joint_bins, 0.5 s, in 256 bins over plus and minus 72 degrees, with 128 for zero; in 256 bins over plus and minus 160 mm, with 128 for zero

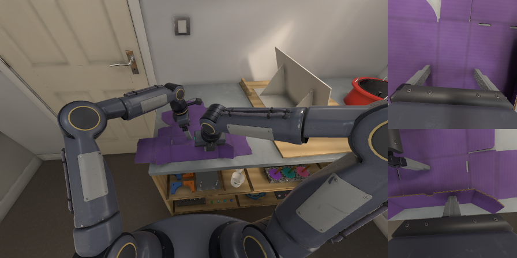R joints -12 17 21 115 -37 55 53, 394 -88 52, 22 0 -98, 0 -100 0, 0. L joints -4 53 34 72 -35 68 -47, 544 -18 17, 0 -24 -97, -100 -1 0, 108. Torso joints 387. Base. Head -4 48. Camera 50 -6 559, 67 -5 -74, -8 -100 0

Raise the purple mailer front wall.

127 109 131 137 141 137 121 1 128 128 128 128 128 128 128 254 128 128 128 128 128 128
